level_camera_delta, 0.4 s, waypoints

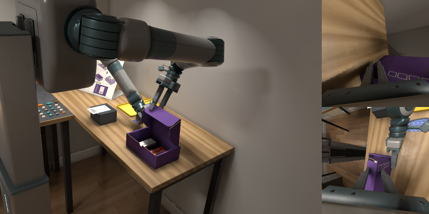R 30 566 1199, -37 88 -31, 68 48 56, 44. L 54 733 1225, 56 50 -66, 32 -86 -38, 13. Base. Camera 766, 4 42 91, 100 -10 0

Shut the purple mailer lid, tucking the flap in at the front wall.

R500502501500500500499 L497501497500500500501 B500500500
